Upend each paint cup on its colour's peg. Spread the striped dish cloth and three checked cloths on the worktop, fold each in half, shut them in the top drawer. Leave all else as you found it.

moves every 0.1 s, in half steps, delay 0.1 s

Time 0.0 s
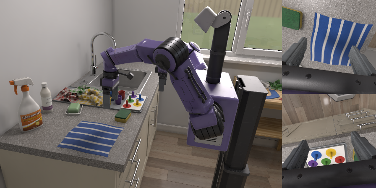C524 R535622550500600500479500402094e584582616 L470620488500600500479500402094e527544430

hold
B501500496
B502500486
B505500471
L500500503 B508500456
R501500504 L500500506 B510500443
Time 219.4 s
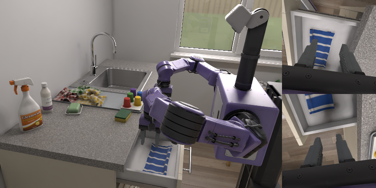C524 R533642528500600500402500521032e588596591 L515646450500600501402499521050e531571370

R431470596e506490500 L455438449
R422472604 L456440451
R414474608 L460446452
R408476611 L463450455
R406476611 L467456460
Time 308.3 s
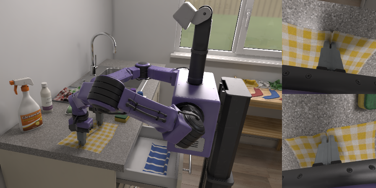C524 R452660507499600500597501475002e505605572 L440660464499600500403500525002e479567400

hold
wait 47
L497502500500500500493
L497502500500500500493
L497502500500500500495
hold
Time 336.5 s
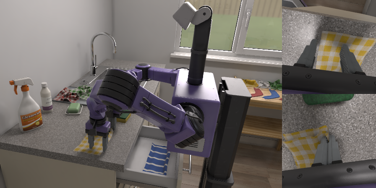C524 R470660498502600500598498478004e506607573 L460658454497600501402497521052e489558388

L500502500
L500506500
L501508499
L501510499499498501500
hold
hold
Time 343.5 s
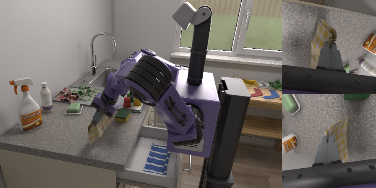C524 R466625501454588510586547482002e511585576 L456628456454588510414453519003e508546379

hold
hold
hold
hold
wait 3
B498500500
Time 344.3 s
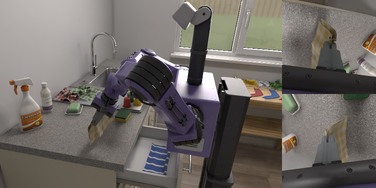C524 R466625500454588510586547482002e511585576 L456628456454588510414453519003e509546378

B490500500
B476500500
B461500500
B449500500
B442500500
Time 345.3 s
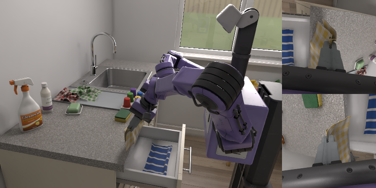C524 R507625492454588510586547482002e549585569 L497627448453588510414452519003e547546371

B487500500
hold
hold
hold
hold
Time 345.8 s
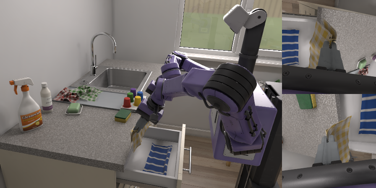C524 R510625492454588510586547482002e556585567 L501628447454588510414453519003e554546369

hold
hold
hold
hold
hold
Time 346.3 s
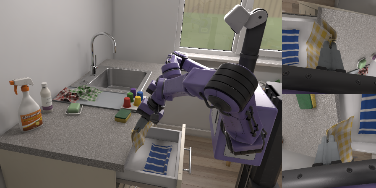C524 R511625492454588510586547482002e556585567 L501628447454588510414453519003e554546369

hold
hold
hold
hold
hold
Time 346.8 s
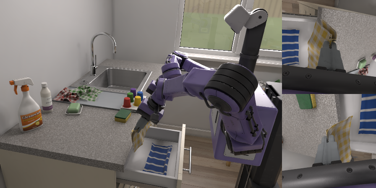C524 R511625492454588510586547482002e556585567 L501628447454588510414453519003e554546369

hold
hold
hold
hold
hold
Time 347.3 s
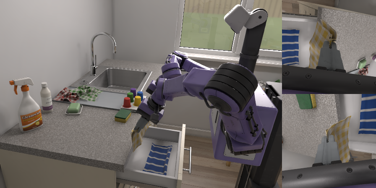C524 R511625492454588510586547482002e556585567 L502628447454588510414453519003e554546369

hold
hold
hold
hold
hold
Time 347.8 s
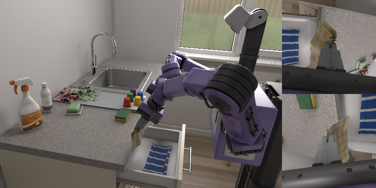C524 R511625492454588510586547482002e556585567 L502628447454588510414453519003e554546369

hold
hold
hold
hold
hold
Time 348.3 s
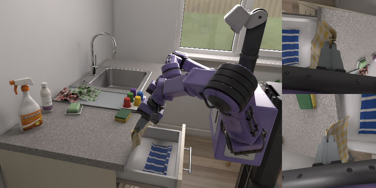C524 R511625492454588510586547482002e556585567 L502628447454588510414453519003e554546369

hold
hold
hold
hold
B496500500
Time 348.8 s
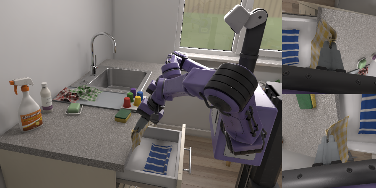C524 R511625492454588510586547482002e556585567 L502628447454588510414453519003e554546369

B485500500
B473500500
B469500500
B478500500
hold
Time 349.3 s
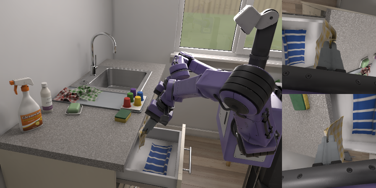C524 R522625489454588510586547482002e565585566 L512627445453588510414452519003e563546368

hold
hold
hold
hold
hold
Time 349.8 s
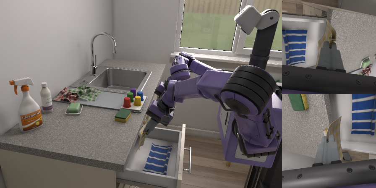C524 R521625490454588510587547482002e567585565 L512628445454588510414453519003e565546367

hold
hold
hold
hold
hold
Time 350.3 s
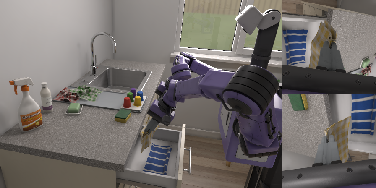C524 R522625489454588510586547482002e567585565 L512628445454588510414453519003e565546367

R504508510 L502506511500500503500e485506508
R500520524500500503500 L500518524e471510515
R498534540501500504500 L499530541501500504500e461504537
R498542552501500507500 L498538555502500506500e461496559
R501550561501500507500 L500544564504500507500
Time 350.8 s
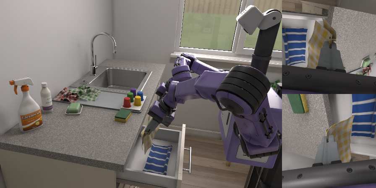C524 R522628493453587510586548482002e569587568 L512631449452587510415451519003e561547370

R502554565501500507500 L500550569504500507500
R500560567501500507500 L499554568502500509500
R499562562502502509500 L496558565502500509500
R497562554502502509500 L494558556502502509500
R493560544504502510500 L493558546502502509500
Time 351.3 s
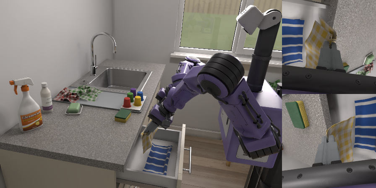C524 R522640506448585511583553482002e578595578 L512642463448584511417446518003e554545388

R488560529503500513500 L488556529503500513500
R482560516505500517500 L482558516505500517500
R478562509504500523500 L477560507506500524500
R476562506504500526500 L474564504507500526500
R476562506505500527500 L474562504505500527500
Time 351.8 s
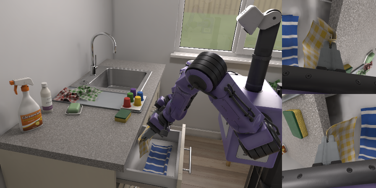C524 R519653512439578514576563483002e582601582 L509654468438578513424437516003e549548403

R477558504505500527500 L477558504507500526500
R479550503506500524500 L480548504506500524500
R483538502504500520500 L486538505506500522500
R490524501503498513500 L491524502
hold
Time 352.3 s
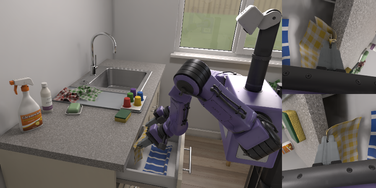C524 R514664512426566516564575486002e581608581 L504665469426566516436424513003e543557414

hold
L500500500
hold
hold
hold
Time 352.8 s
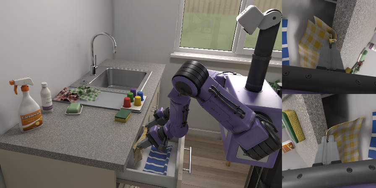C524 R514664512425564516563577487002e581609581 L504665469425564516437423513003e542559416

hold
hold
hold
hold
R496508501500500506500 L496510501500500506500
R491518502501500510500 L493520501501502510500
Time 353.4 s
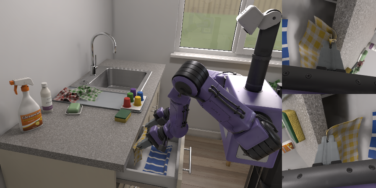C524 R514664513425564516563577487002e581609581 L504665469425564516437423513003e542559416

R489530502502502511500 L490530501502502511500
R490534501502502511500 L491532502503502513500
R497532500501500507500 L497530500
R506524498500500503500e506524500 L506524498500500503500
R516520497499500499500e511526503 L514520498499500496500
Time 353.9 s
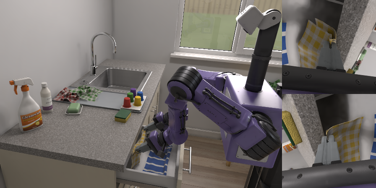C524 R512670513421559517557581487002e580612580 L502671469421558518443419513003e539565420

R523518496499500496500e513528502 L520516496
R524516494499500493500 L524516494499500493500
R527516495 L527516495
R524514494499500493500 L527516495499500493500
R527516495499500493500 L527516495499500493500
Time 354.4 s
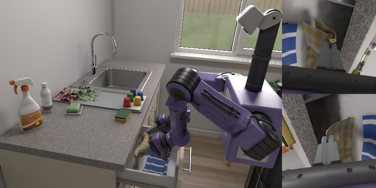C524 R517674512423561517560579487002e582617580 L507675468423561517440421513003e539566422

R526516496496500490500 L526516496498500489500
R524518494497500487500 L524518494497500487500
R523520496495500483500 L523520496495500483500
R523520496497500479500 L522520494496500480500
R523522496496500477500 L523520496496500477500
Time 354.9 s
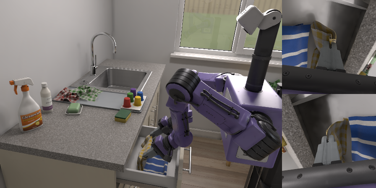C524 R522677511429568515567573485002e583618580 L512679467429568515433427515003e538567422

R524520494496500477500 L523520496496500477500
R524522494494500476500 L524522494494500476500
R524522494494500476500 L524522494494500476500
R524522494495500473500 L524522494496500474500
R524524494495500473500 L526524496495500473500
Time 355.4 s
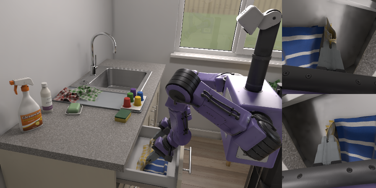C524 R527682510441580513578560483002e583618580 L517683466441580513422440517003e538566419

R526524493493500471500 L526524496495500470500
R526526493493500471500 L526524496495500470500
R524524494493500468500 L524524494495500470500
R523522496495500470500 L524522494495500470500
R520520496495500473500 L522522494493500471500e492506488
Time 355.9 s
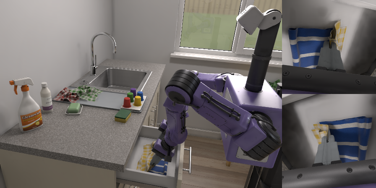C524 R532687509459591509589542480002e583618580 L522688465459591509412458519003e537566417

R519518497494500476500 L519518494495500473500e492508488
R516516497494500476500 L516516497494500476500
R516514497496500477500 L516514497496500477500
R513512497496500480500 L513512499496500480500
R511510498495500483500 L511510498497500481500
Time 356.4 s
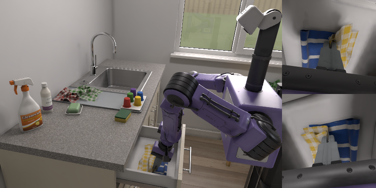C524 R535691508476597506595525479002e583619580 L526692464476597505405475521003e536568415

hold
L504504499
hold
hold
hold
R504500499499500493500 L504500499499500496500
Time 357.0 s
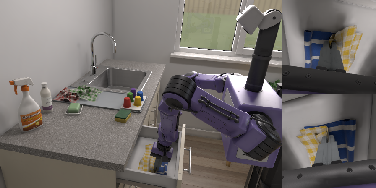C524 R536692508482598504596519479002e582619579 L527693464482598504404482521003e534570414

R509502498498500489500 L507500496496500490500
R513502497497500481500 L513500497495500483500
R517504495497498479500 L516500497494500478500
R519504494496498477500 L519500497496500477500
R520502496496498477534 L519500497496500477533
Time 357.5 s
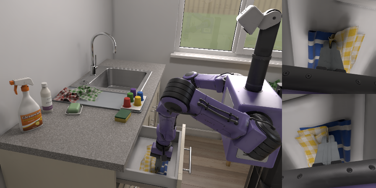C524 R539692507492600502597509479002e582619579 L529693464491600502403491521003e533571412

R519500497496500480500 L517498495496500480500
R516498497497500481500 L517496495497500481500
R514494495497500484500 L516494497497500484500
R512490495497500487500 L511492498497500487500
R504478499499500493500 L506478500498500494500
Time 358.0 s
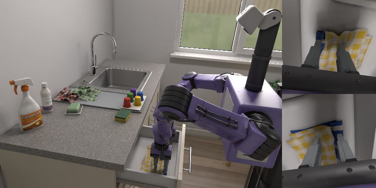C524 R542692506505600499598495479036e580619578 L532692463505600499402505521036e531575407

R499464501500500500500 L499464501500500500500
R493446504501500504500 L493446501501500504500
R490436504501500507500 L490436501502500506500
R490436501 L489436502
R489444502501500504500 L489444502501500504500
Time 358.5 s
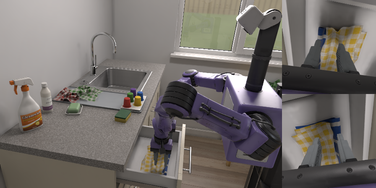C524 R541683507505600499598495479036e580616579 L531683463504600499402504521036e533571404

R493464501 L493464501e509484486
Le503494492
hold
hold
L500500500
R500500500
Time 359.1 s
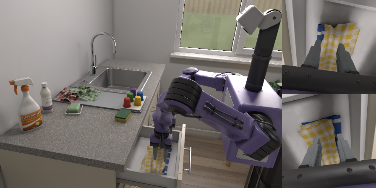C524 R540677507504600500598496479036e580612579 L530677463503600499402503521036e535567401

L500506500500500500472
L501518499500500503500
L502534496
L502548496501500504500
L502558493501500504500
L502562493501498507500e490526528
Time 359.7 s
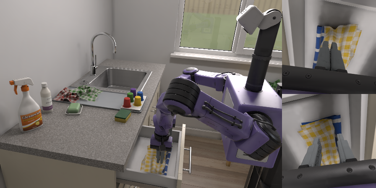C524 R540677507504600500598496479036e580612579 L530682463502600499402502521006e534568403

L503560495
L502552496501500504500
L502538496501500504500
hold
hold
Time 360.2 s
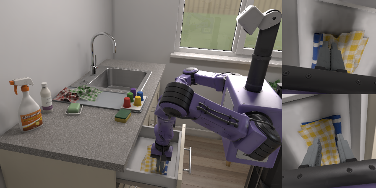C524 R540677507504600500598496479036e580612579 L531693462498600500402498521006e532573408

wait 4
L500500500
L500502500
hold
hold
L500500500500500500510
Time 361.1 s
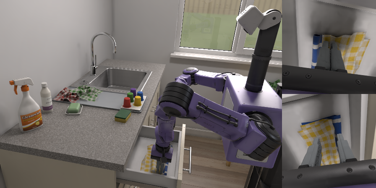C524 R540677507504600500598496479036e580612579 L531695462497600500402497521006e532574409

L496500501
L491500502500500500511
L487500503
L484502503500500500510
L484500503
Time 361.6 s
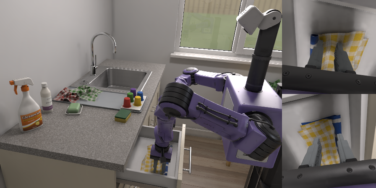C524 R540677507504600500598496479036e580612579 L530695462497600500402497521028e532574409

L484500503500500500511
L484500503
L484500503500500500511
L484500503
L484502503500500500510
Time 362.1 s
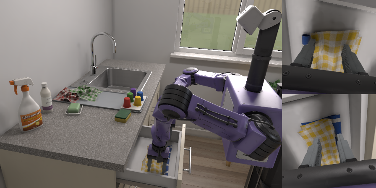C524 R540677507504600500598496479036e580612579 L526695463497600500402497521059e531575409

L484502503
L484500503500500500511
L484500503
L486500502
L489502502
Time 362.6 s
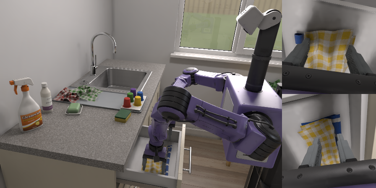C524 R540677507504600500598496479036e580612579 L523695463497600500402498521080e531577408

hold
hold
hold
hold
L501488499500500500495
L504478499501500499500
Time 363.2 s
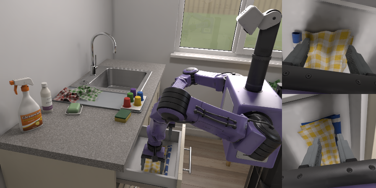C524 R540677507504600500598496479036e580612579 L522695464497600500402497521080e530577408

L504468499
L507468499501500499460
L514478498500500500460
L524488494499500499462
L533498492
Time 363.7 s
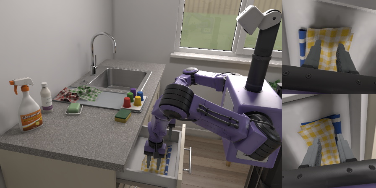C524 R540677507504600500598496479036e580612579 L523690463498600501402498521035e532574406

L540502491
L539502492
L536504492e504492504
L523508496
L513516497
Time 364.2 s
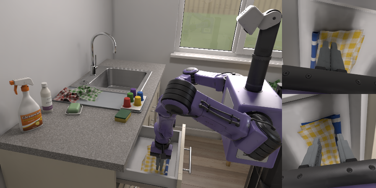C524 R540677507504600500598496479036e580612579 L531690462498600500402498521006e533571408

L504526499
L503532500
L503530500
L500526500
hold
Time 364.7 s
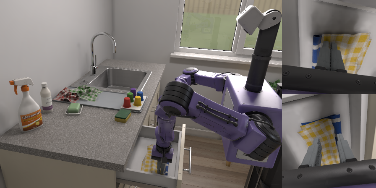C524 R540677507504600500598496479036e580612579 L532695461499600500402499521006e532573410

hold
L500502500
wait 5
L500502500
hold
hold
hold
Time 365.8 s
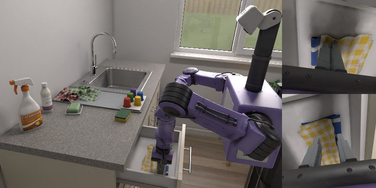C524 R540677507504600500598496479036e580612579 L532697461499600500402499521006e532575411

L497500500501500501512
L493502501
L487502503500500500519
L484502503
L481500503500500500512
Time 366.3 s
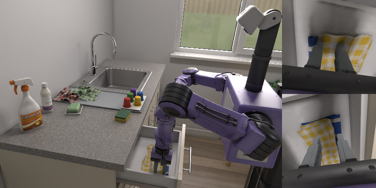C524 R540677507504600500598496479036e580612579 L531697462498600500402498521029e532575411

L481500503
L481502503500500500512
L483502505
L484502503500500500512
L481502503
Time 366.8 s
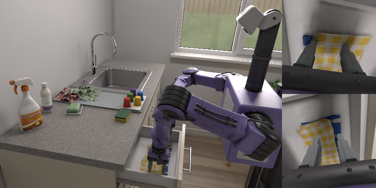C524 R540677507503600500598496479036e580612579 L527697462498600500402498521064e531577410

L481502503500500500511
L481500503
L483500505501500501512
L481502503
L484502503
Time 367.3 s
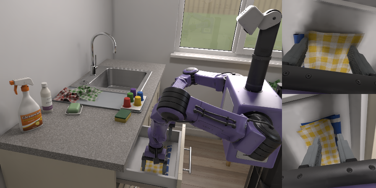C524 R540677507504600500598496479036e580612579 L523697463499600500402499521088e530578410

hold
hold
hold
hold
R497480503501500501504 L500484500500502500496
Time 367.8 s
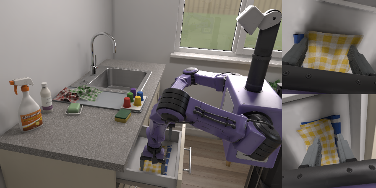C524 R540677507504600500598496479036e580612579 L522697464499600501402498521088e530579409

R494460505500500503500 L500466500
R491434508 L501442499
R490416509500500503500 L503426497499500499500
R488406511501500504500 L503416497e518454463
R484402515501502504513 L502412496500500497460
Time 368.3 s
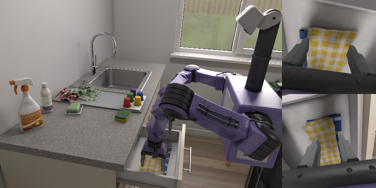C524 R539666508502600500598498479040e580608580 L522688463499600500402499521084e532573406

R477404523501508504500 L498410494507500496460
R470404532501516501500 L493408493517500495485
R462404542500522500500 L489406491524500494500
R456402550500526500500 L488406487532500493500
R450404555500528500500 L484406485533500492500e527506377
